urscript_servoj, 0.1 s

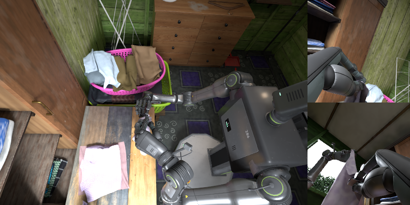R joints 19 16 84 144 -71 -83, 591 -149 695, 12 99 4, 9 -5 100, 0, tips 18 50 149, 26 63 150, 4 59 150, -15 57 144, -32 59 130. L joints 53 12 127 49 -86 64, 593 -4 966, 6 -90 -43, -92 12 -38, 0, tips 15 -49 149, 26 -59 149, 4 -61 149, -15 -58 145, -33 -60 130. Torso joints 656. Camera 624 276 1616, -8 -49 -87, -100 2 8
servoj([0.3270, 0.2781, 1.4697, 2.5086, -1.2390, -1.4475]) # right
rq_move(255) # right
set_thumb([0.018, 0.050, 0.149]) # right
set_index([0.026, 0.063, 0.150]) # right
set_middle([0.004, 0.059, 0.150]) # right
set_ring([-0.015, 0.057, 0.144]) # right
set_little([-0.032, 0.059, 0.130]) # right
servoj([0.9205, 0.2042, 2.2252, 0.8479, -1.4951, 1.1141]) # left
rq_move(255) # left
set_thumb([0.015, -0.049, 0.149]) # left
set_index([0.026, -0.059, 0.149]) # left
set_middle([0.004, -0.061, 0.149]) # left
set_ring([-0.015, -0.058, 0.145]) # left
set_little([-0.033, -0.060, 0.130]) # left
set_torso([0.656])

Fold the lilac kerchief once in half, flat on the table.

servoj([0.2226, 0.4187, 1.6551, 2.4787, -1.0488, -1.1891]) # right
set_thumb([0.019, 0.067, 0.142]) # right
set_index([0.024, 0.053, 0.146]) # right
set_middle([0.005, 0.054, 0.147]) # right
servoj([0.7984, 0.1890, 2.2438, 0.9384, -1.4038, 0.9952]) # left
set_thumb([0.019, -0.065, 0.143]) # left
set_index([0.025, -0.051, 0.147]) # left
set_middle([0.005, -0.058, 0.148]) # left
set_ring([-0.015, -0.057, 0.145]) # left
